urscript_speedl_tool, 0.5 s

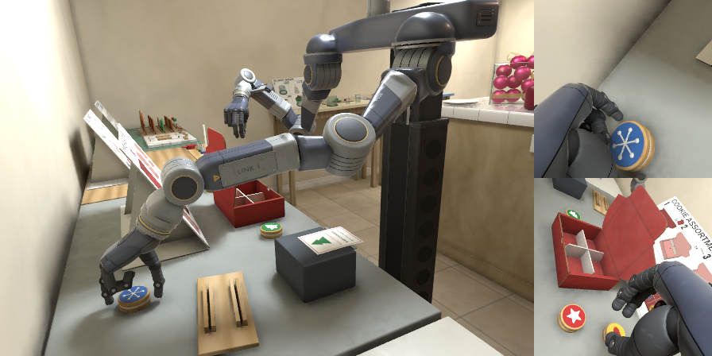R -105 218 1222, -4 98 -22, -20 -22 -95, 24, tips 15 27 124, 23 66 126, 6 66 126, -10 41 66, -21 39 59. L -267 377 541, 0 100 -5, 99 1 15, 48, tips 15 -4 124, 15 -89 125, 6 -44 75, -10 -40 66, -22 -39 60. Base. Camera 397, -2 30 95, 100 6 0

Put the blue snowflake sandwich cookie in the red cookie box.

speedl(in_tool([0.000, 0.000, 0.000, 0.00, 0.00, 0.00]), a=5) # right
rq_move(191) # right
set_thumb([0.000, 0.000, 0.000]) # right
set_index([0.000, 0.000, 0.000]) # right
set_middle([0.000, 0.000, 0.000]) # right
set_ring([0.000, 0.000, 0.000]) # right
set_little([0.000, 0.000, 0.000]) # right
speedl(in_tool([0.001, -0.008, 0.000, 0.00, 0.00, 0.00]), a=5) # left
rq_move(129) # left
set_thumb([0.000, 0.000, 0.000]) # left
set_index([0.000, 0.000, 0.000]) # left
set_middle([0.000, 0.000, 0.000]) # left
set_ring([0.000, 0.000, 0.000]) # left
set_little([0.000, 0.000, 0.000]) # left
set_base([0.000, 0.000, 0.000])
